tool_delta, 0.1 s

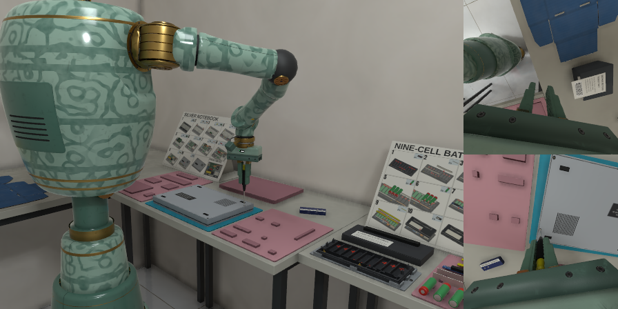R 46 385 1285, 1 100 -1, -93 1 38, 12. L -639 307 1477, 0 100 1, -25 -1 97, 22. Base. Camera 506, 0 22 97, 100 -1 0

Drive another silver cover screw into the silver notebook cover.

R501500500500500439488 L500500500 B500500500
